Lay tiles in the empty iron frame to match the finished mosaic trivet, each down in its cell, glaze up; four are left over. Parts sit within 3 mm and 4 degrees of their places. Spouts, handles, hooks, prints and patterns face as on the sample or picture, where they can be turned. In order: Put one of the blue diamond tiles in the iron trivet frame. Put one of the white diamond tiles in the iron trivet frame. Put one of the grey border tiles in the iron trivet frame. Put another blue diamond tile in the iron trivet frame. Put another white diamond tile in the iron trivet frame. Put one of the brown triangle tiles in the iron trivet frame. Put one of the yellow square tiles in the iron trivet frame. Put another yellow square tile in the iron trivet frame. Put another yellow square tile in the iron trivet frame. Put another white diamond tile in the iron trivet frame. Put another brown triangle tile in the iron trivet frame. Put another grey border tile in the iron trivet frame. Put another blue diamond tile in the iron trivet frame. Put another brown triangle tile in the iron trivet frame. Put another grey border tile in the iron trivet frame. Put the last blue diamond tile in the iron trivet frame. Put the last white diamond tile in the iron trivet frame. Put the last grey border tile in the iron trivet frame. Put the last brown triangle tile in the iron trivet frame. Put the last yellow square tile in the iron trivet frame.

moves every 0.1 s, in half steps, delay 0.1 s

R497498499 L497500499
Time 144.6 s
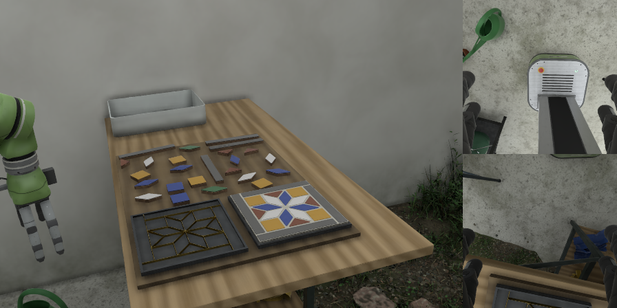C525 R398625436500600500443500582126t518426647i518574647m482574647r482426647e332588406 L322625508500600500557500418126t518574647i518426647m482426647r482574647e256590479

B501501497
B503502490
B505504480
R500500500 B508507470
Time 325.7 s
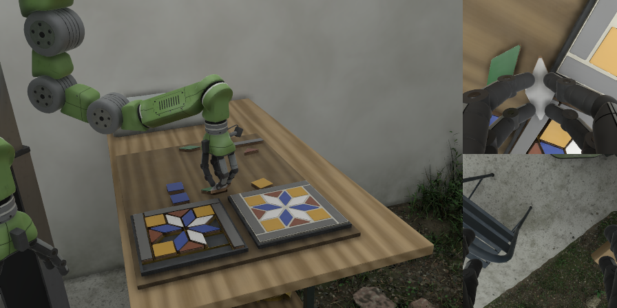C525 R407625393500600500549500587126t518426647i518574647m482574647r482426647e352589440 L485641514501600501568500426008t519511646i518487647m482488646r482514646e412594533

L445500414
L445500414
L446500416498502501500t500493497i500512495m500511495r500488495
L446500416t500492496i500514494m500513494r500487494
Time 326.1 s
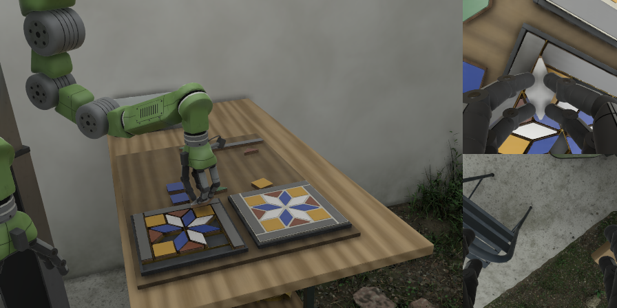C525 R407625393500600500549500587126t518426647i518574647m482574647r482426647e352589440 L474641496501600501568500426008t519511646i518487647m482488646r482514646e406595529

L443502415t499491496r500486494
L446506420
L452508426i500515494m500514494
L462508441
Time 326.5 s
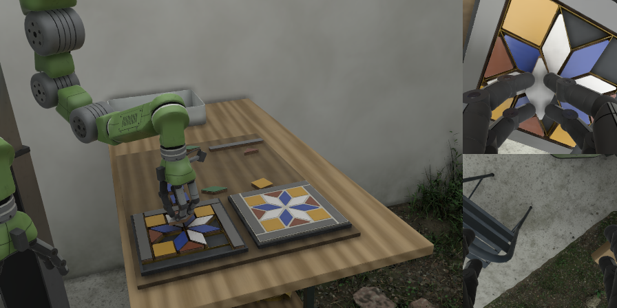C525 R407625393500600500549500587126t518426647i518574647m482574647r482426647e352589440 L462641477501600501567500426008t519511646i518487647m482488646r482514646e403597524

L473506460498502501500
L484504477t500492497i500513495m500512495r500488495
Lt500494497i500511495m500510496r500490496
hold
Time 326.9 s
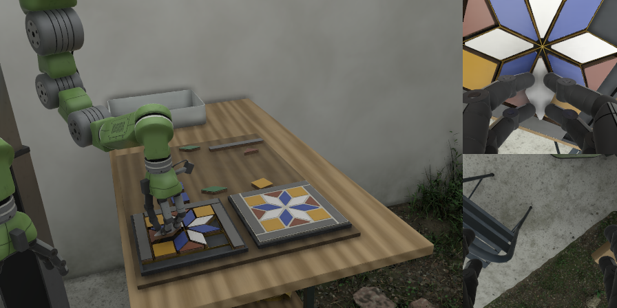C525 R407625393500600500549500587126t518426647i518574647m482574647r482426647e352589440 L456643468500600500566500425008t519511646i518487647m482488646r482514646e403598521

Li500510496m500509496
Li500511496
Lt499493497i500512495m500511495r500489495
Lt499492497r500488495
L499500503
hold
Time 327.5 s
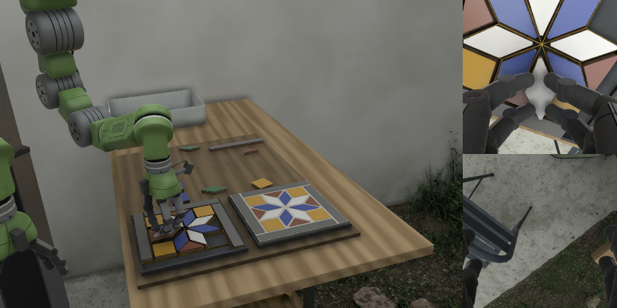C525 R407625393500600500549500587126t518426647i518574647m482574647r482426647e352589440 L456643467500600500566500425008t519511646i518487647m482488646r482514646e403598521

hold
hold
L499508503500502500500t500493497i500511495m500510495r500489496
L499518503500506500500
L499520503
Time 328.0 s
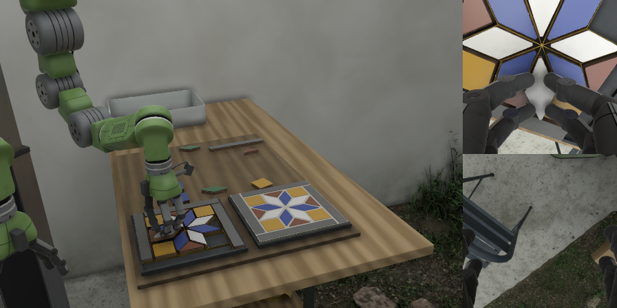C525 R407625393500600500549500587126t518426647i518574647m482574647r482426647e352589440 L456645468500600500565500424008t519511646i518487647m482488646r482514646e403598521

L498514501
L498506501
hold
hold
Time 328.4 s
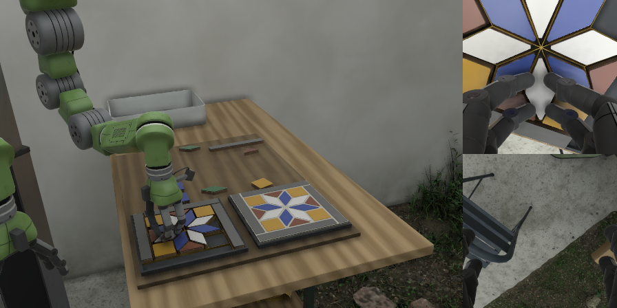C525 R407625393500600500549500587126t518426647i518574647m482574647r482426647e352589440 L456647468500600500564500423008t519511646i518487646m482488646r482514646e402600521

Lt499494497i500510496m500509496r500490496
Lt499501499i500503498m500501498r500497498
Lt499508500i500494500m500493500r500505500
Lt500511501i500491501m500490501r500508501
Li500491501m500490502r500508501
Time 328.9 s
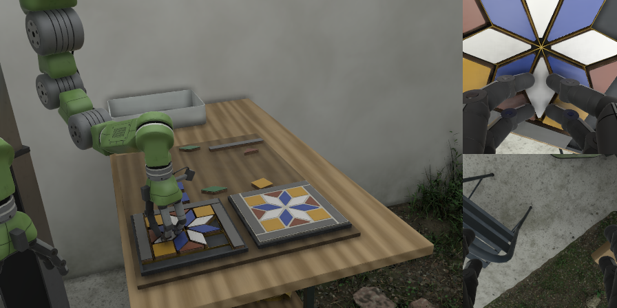C525 R407625393500600500549500587126t518426647i518574647m482574647r482426647e352589440 L456647468500600500564500423015t518516646i518485646m482485645r482516646e402600521

hold
Lt500501500m500498500
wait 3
L498496501
L498490501
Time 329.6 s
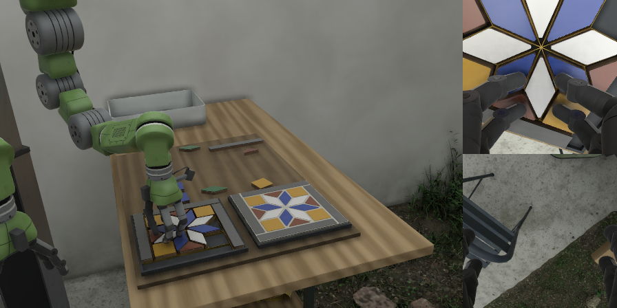C525 R407625393500600500549500587126t518426647i518574647m482574647r482426647e352589440 L456647468500600500564500423028t519522647i518478647m482478647r482522647e402600521

L501482509500494500500
L504478521500486500500
L509480537500476500500
L517484558500468500500
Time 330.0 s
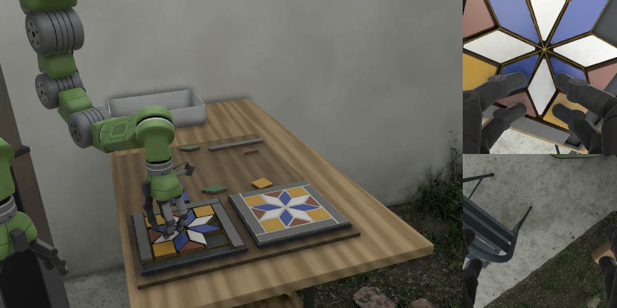C525 R407625393500600500549500587126t518426647i518574647m482574647r482426647e352589440 L456644469500600500568500426028t519522647i518478647m482478647r482522647e402599522

L520490570500462500500
L522496573500460500500
L522498573500462500500
L521500572502462499500
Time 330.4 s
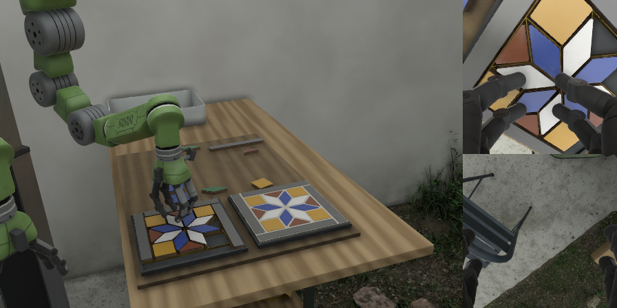C525 R407625393500600500549500587126t518426647i518574647m482574647r482426647e352589440 L461642483500600499585499447028t519522647i518478647m482478647r482522647e400599527

L519500573503460501500
L519500573501462502500
L519500573500462500500
L519500573502462499500
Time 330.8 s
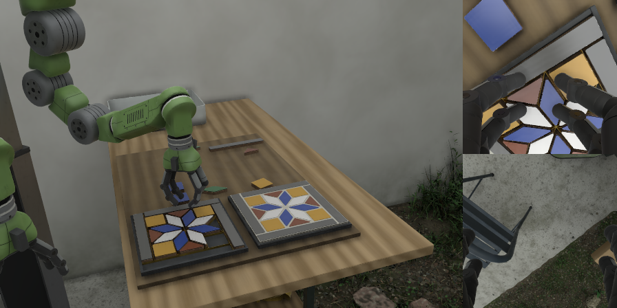C525 R407625393500600500549500587126t518426647i518574647m482574647r482426647e352589440 L466642500500600499597500476028t519522647i518478647m482478647r482522647e399600533

L519500573502462499500
L521498572500462500500
L521498572500460500500
L519498573503460501500
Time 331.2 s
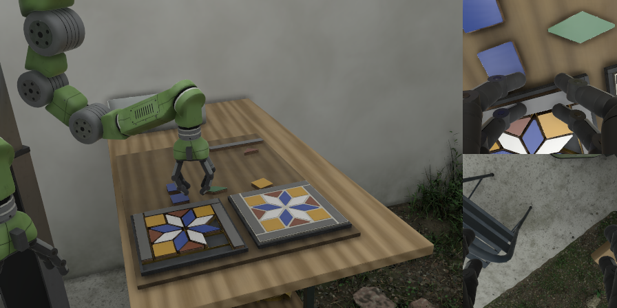C525 R407625393500600500549500587126t518426647i518574647m482574647r482426647e352589440 L470642514500600499600500501028t519522647i518478647m482478647r482522647e399601535

L519500573503462501500
L519500573502462499500
L519498573502462499500
L517498574500462500500
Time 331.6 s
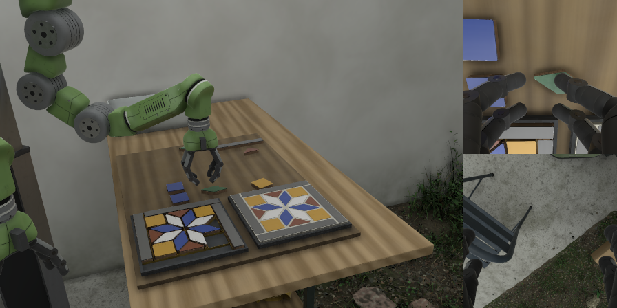C525 R407625393500600500549500587126t518426647i518574647m482574647r482426647e352590440 L474642529500600500595500530028t519522647i518478647m482478647r482522647e401601538

L517498574500462500500
L518498571502462499500
L518498571502460499500
L516500572502460499500
